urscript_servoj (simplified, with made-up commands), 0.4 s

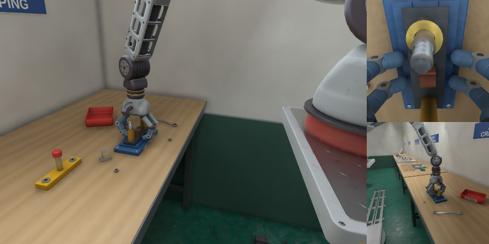R joints 29 66 87 -1 27 -28, 700 -300 25, 0 0 -100, 100 -1 0, 53, tips 18 -34 134, 18 35 134, -18 35 134, -18 -34 134. Torso joints 577. Base. Camera 369 401 416, 21 -89 -40, -97 -24 4
servoj([0.5115, 1.1550, 1.5120, -0.0090, 0.4767, -0.4971])
rq_move(148)
set_thumb([0.018, -0.034, 0.134])
set_index([0.018, 0.035, 0.134])
set_middle([-0.018, 0.035, 0.134])
set_ring([-0.018, -0.034, 0.134])
set_torso([0.577])
set_base([0.000, 0.000, 0.0000])

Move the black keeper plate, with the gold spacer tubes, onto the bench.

servoj([0.5113, 1.1643, 1.5098, -0.0105, 0.4678, -0.4958])
rq_move(170)
set_thumb([0.018, -0.027, 0.131])
set_index([0.018, 0.027, 0.131])
set_middle([-0.018, 0.027, 0.131])
set_ring([-0.018, -0.028, 0.131])
set_base([0.000, 0.000, 0.0002])
